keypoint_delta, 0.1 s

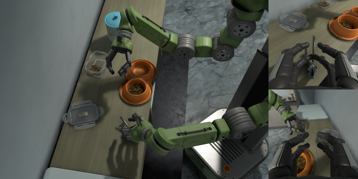R -81 964 756, -22 42 -88, -97 0 24, 22, tips 18 -19 147, 18 19 147, -18 19 146, -18 -19 146. L -28 1080 553, -48 66 58, 78 3 62, 21, tips 18 19 147, 18 -19 146, -18 -6 142, -18 6 142. Camera 1128, 0 82 57, 100 0 0

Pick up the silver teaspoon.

R500500500496500501504500499t500500501i500500500m500500501r500500501 L503503515527506508514508510t500500500i500500500m500516491r500484491
